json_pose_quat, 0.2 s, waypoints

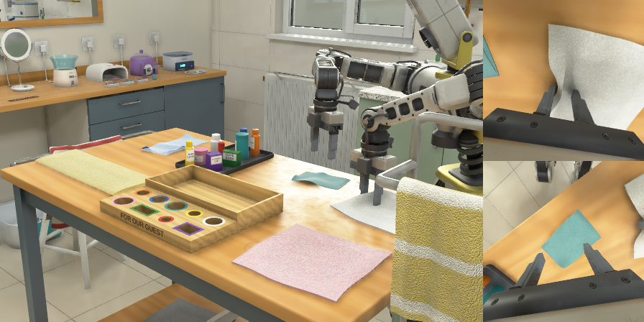R 428 24 84, 0 0 -100, -31 95 0, 75. L 360 229 15, 0 1 -100, -49 87 1, 32. Base. Camera 907 1517 553, -15 -94 -31, -99 16 1
{"right": {"position": [0.428, 0.024, 0.084], "rotation": [0.001, -0.156, 0.988, 0.001], "gripper": 0.075}, "left": {"position": [0.360, 0.229, 0.015], "rotation": [0.000, 0.251, -0.968, -0.003], "gripper": 0.032}, "base": [0.000, 0.000, 0.000]}

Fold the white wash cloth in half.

{"right": {"position": [0.429, 0.025, 0.083], "rotation": [0.002, -0.156, 0.988, 0.001]}, "left": {"position": [0.358, 0.230, 0.011], "rotation": [-0.003, 0.251, -0.968, 0.000], "gripper": 0.025}}
